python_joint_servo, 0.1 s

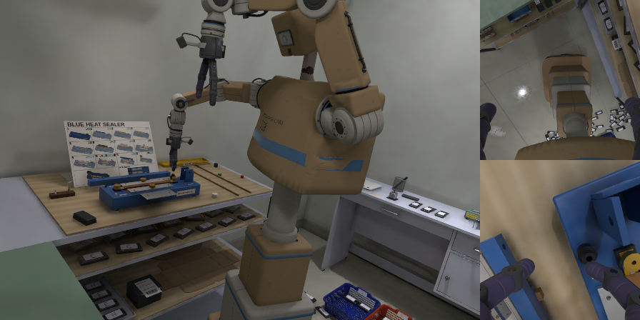R joints 85 80 -110 77 -65 5 -2, 280 -611 120, 0 0 -100, 0 100 0, 51, tips 0 -34 146, 0 33 147. L joints 158 -8 -129 80 -51 74 -89, 341 59 524, 0 0 -100, 0 -100 0, 126, tips 0 75 146, 0 -74 147. Torso joints 653. Base. Camera 571 915 600, -37 -89 -25, -93 34 15
right.servo_j([1.483, 1.391, -1.927, 1.337, -1.127, 0.086, -0.030])
right.gripper.move(0.051)
right.move_thumb(0.000, -0.034, 0.146)
right.move_index(0.000, 0.033, 0.147)
left.servo_j([2.764, -0.138, -2.250, 1.397, -0.890, 1.299, -1.561])
left.gripper.move(0.126)
left.move_thumb(0.000, 0.075, 0.146)
left.move_index(0.000, -0.074, 0.147)
torso.move(0.653)
base.move(0.000, 0.000, 0.000)

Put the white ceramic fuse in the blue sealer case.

right.servo_j([1.482, 1.385, -1.928, 1.332, -1.126, 0.087, -0.030])
left.servo_j([2.760, -0.143, -2.256, 1.389, -0.887, 1.303, -1.564])
base.move(0.004, -0.002, 0.008)
